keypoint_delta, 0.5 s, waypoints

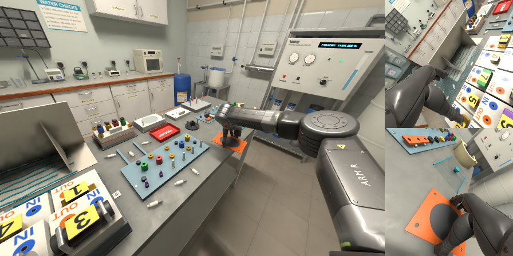R 224 429 566, 13 99 -8, 60 -1 80, 96, tips 15 -16 120, 22 109 123, 5 110 123, -12 104 122, -27 99 105. L -554 152 -72, 0 100 0, 30 0 -95, 96, tips 15 12 123, 21 -106 124, 4 -106 125, -13 -107 122, -28 -104 102. Base. Head -18 24. Camera 439, 3 54 84, 100 -5 0

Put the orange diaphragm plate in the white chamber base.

R527502490490498501507501487t500500500i500499500m499500500r500501500l499502499 L500500500501500500501500500 B500500500
